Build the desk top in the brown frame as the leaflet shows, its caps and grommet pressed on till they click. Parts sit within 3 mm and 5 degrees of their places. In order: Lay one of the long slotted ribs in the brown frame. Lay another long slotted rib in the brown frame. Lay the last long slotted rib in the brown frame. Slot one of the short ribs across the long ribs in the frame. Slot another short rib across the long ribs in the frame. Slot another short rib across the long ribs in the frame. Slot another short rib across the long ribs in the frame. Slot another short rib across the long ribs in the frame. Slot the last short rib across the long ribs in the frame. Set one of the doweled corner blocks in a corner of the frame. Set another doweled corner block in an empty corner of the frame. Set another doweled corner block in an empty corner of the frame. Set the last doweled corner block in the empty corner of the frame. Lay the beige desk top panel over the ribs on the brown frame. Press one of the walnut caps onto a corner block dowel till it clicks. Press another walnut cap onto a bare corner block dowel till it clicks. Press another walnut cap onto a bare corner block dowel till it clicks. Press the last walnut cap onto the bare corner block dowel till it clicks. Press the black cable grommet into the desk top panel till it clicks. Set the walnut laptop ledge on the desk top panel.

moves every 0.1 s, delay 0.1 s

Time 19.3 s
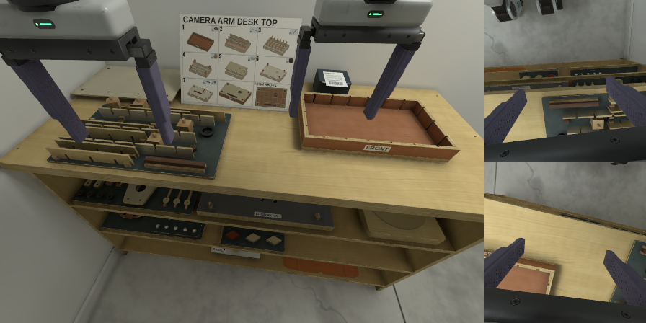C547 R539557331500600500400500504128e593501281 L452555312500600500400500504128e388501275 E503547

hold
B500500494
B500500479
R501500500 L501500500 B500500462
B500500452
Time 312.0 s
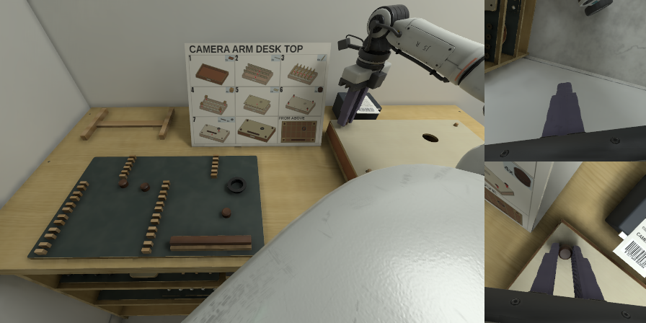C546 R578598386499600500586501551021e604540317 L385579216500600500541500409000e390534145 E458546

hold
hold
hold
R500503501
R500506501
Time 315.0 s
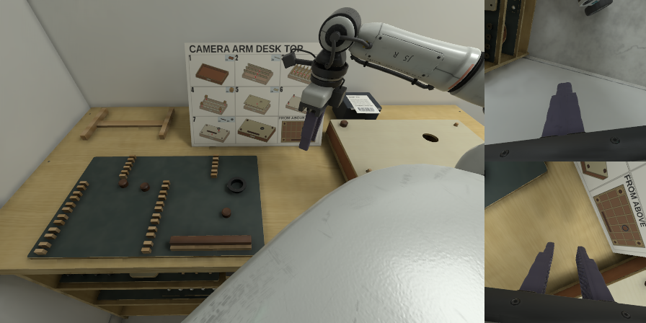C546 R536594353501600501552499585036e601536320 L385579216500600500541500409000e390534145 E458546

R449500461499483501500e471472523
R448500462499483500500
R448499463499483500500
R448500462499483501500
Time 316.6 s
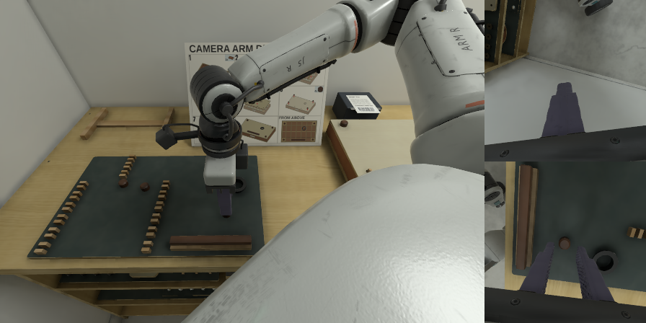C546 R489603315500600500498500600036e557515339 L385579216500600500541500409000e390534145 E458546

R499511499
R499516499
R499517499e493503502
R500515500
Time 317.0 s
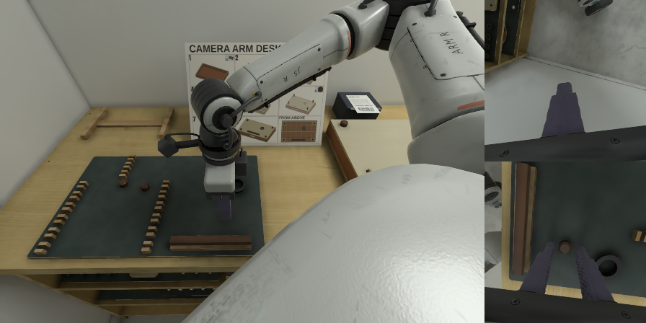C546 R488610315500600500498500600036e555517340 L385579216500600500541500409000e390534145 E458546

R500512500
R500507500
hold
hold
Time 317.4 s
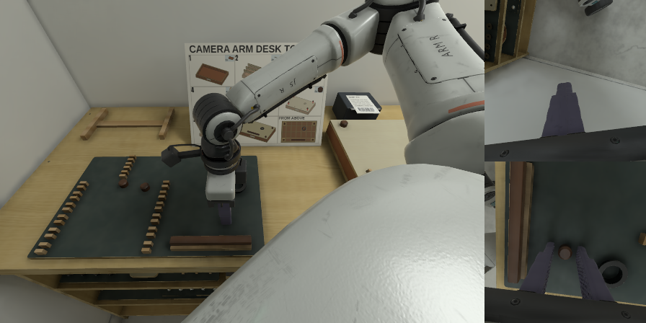C546 R489613315500600500498500600036e554518340 L385579216500600500541500409000e390534145 E458546

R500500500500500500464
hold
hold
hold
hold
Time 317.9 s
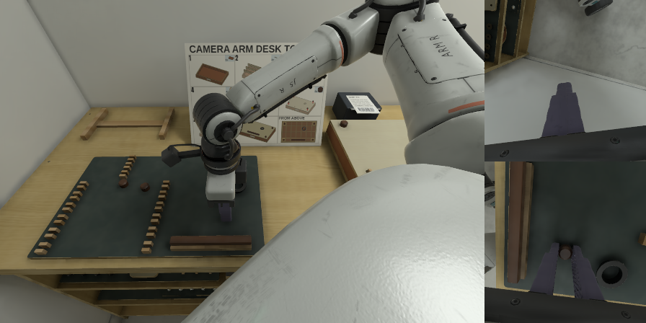C546 R488613315500600500498500600021e554518340 L385579216500600500541500409000e390534145 E458546

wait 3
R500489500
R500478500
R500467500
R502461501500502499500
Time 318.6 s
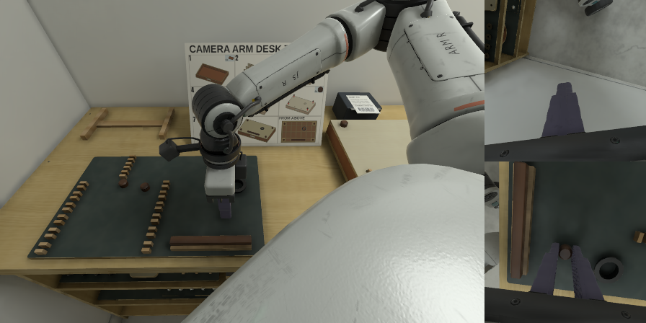C546 R489606315500600500499500600021e557515339 L385579216500600500541500409000e390534145 E458546

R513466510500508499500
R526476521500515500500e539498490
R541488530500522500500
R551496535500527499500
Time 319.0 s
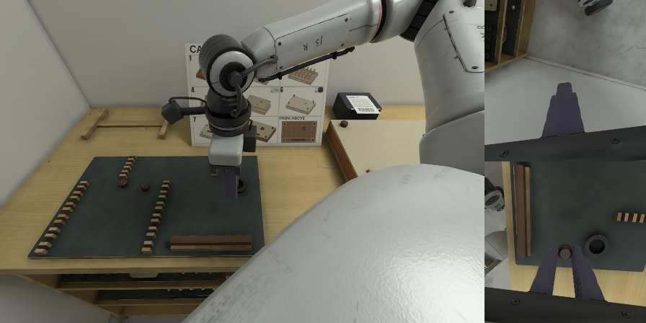C546 R496593321499600500515500599022e574515335 L385579216500600500541500409000e390534145 E458546

R557500534500528499500
R561500529501526499500
R563500522501524498500
R564500517500523498500
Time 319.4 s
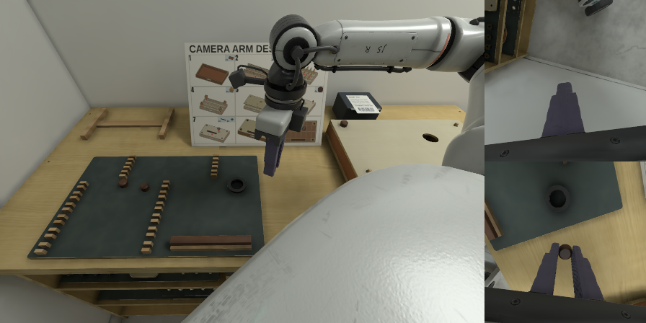C546 R522592335498600500553501585021e599534322 L385579216500600500541500409000e390534145 E458546

R566500512500523498500
R567500506500524498500e533533451
R567499499500525498500e530518447
R568499494500525498500e527507442
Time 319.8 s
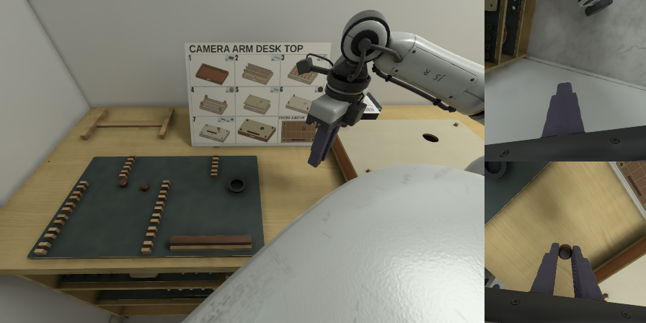C546 R550592338498600499579502561021e614549300 L385579216500600500541500409000e390534145 E458546

R567499490500525498500e525493438
R567499486500526498500e521481435
R566499485500528498500e515472435
R566498486500530499500e507467442
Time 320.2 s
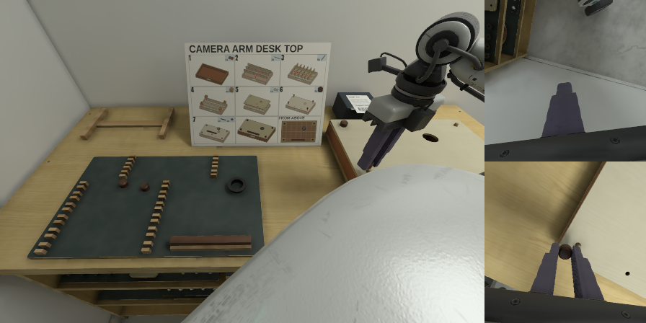C546 R580592333499600500597501525021e623543272 L385579216500600500541500409000e390533145 E458546

R566498490501531499500e502475452
R566498493501531499500e498491468
R566498498500531499500e499497482
R567499502500530499500e498497493
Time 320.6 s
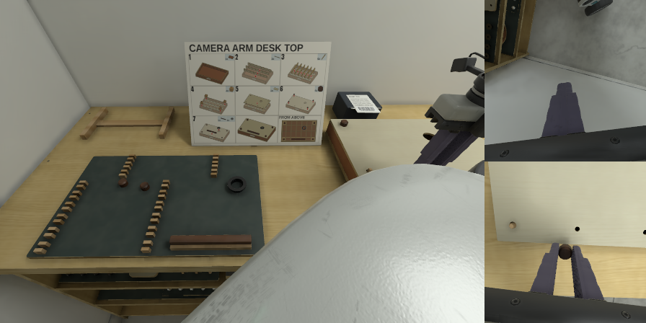C546 R609590329499600500598501478021e623536256 L385579216500600500541500409000e390534145 E458546

R566500506500529499500e501497503
R566500508500528499500e501496511
R566500508500528498500e502497519
R565500508500528498500
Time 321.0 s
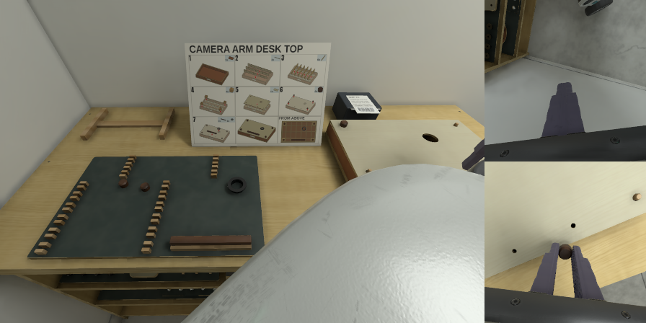C546 R642590331499600500575501434021e624535260 L385579216500600500541500409000e390534145 E458546

R559502508500526499500
R549504508500523498500
R530511506500513498500
R512517503
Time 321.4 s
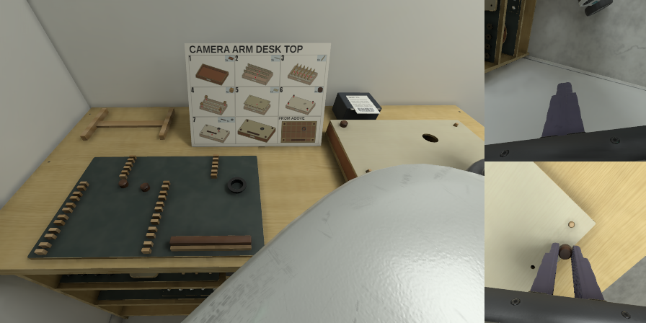C546 R662592334499600500550500414021e623534270 L385579216500600500541500409000e390534144 E458546

R502513502500500499500
hold
R499500501
hold
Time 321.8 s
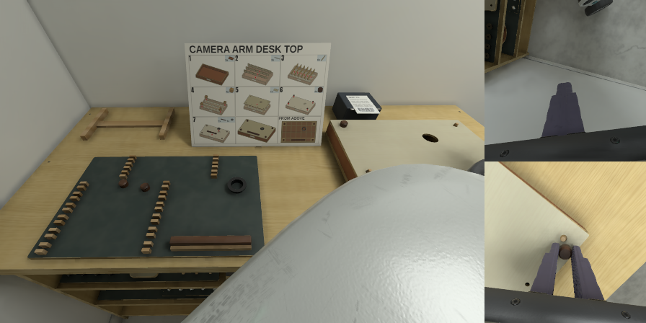C546 R664596334500600500550500413021e624535271 L385579216500600500541500409000e390534145 E458546

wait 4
R500500501
hold
hold
hold
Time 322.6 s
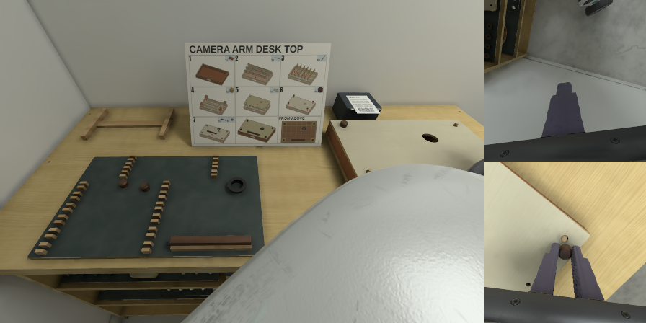C546 R664596335500600500550500413021e624535271 L385579216500600500541500409000e390534145 E458546

R501501501
R502501502
R503501503
R504502504
R504502504
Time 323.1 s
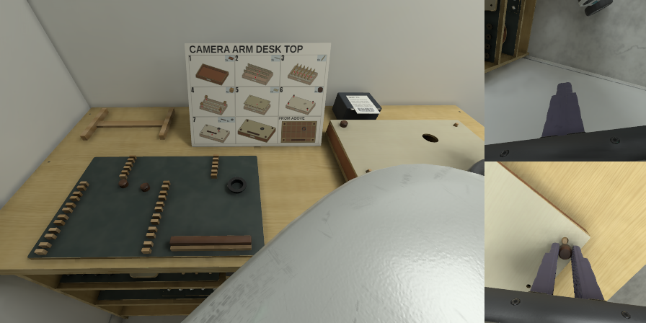C546 R665596336500600500550500413021e623535273 L385579216500600500541500409000e390534145 E458546

R504501504
R504501503
R503502502
R502503501
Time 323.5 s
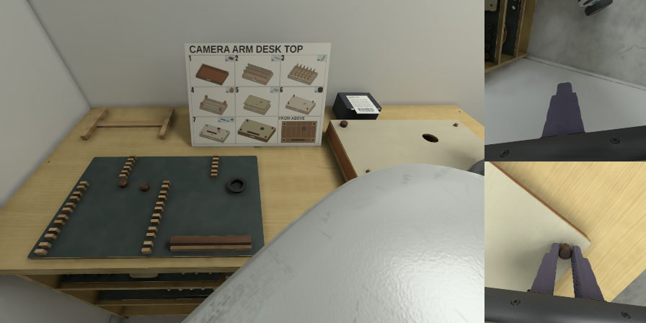C546 R666597337500600500550500413021e623535276 L385579216500600500541500409000e390534145 E458546

R500504501
R500505500
R500505500
R500504500
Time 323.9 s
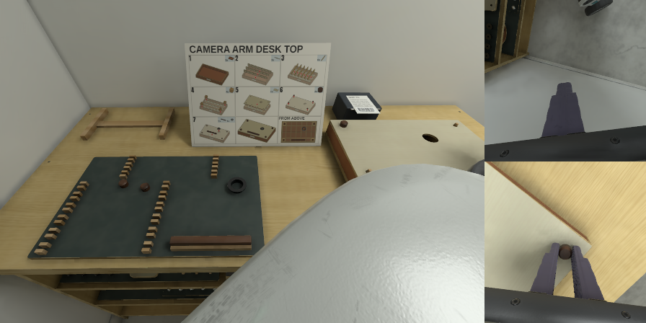C546 R667599337500600500550500413021e623536276 L385579216500600500541500409000e390534145 E458546

R500503500
hold
hold
R500503500
R500506500499500501500e499506503
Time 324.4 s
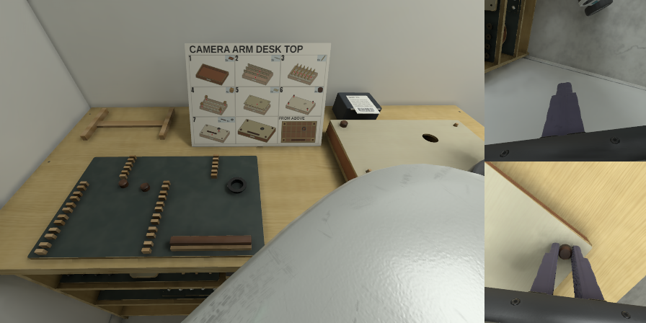C546 R667600337500600500550500413021e623536276 L385579216500600500541500409000e390534145 E458546

R500508500
R500510500
R500510500
R500510500
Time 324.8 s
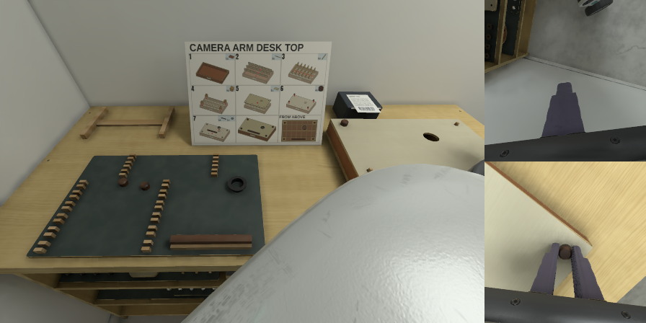C546 R667599338500600500550500413021e623536277 L385578216500600500541500409000e390533145 E458546

R500507500
R500503500500500500511
hold
hold
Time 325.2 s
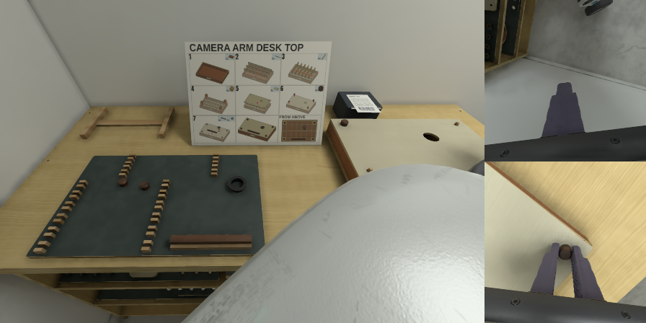C546 R667599337500600500550500413021e623536276 L385578216500600500541500409000e390533145 E458546

hold
hold
hold
hold
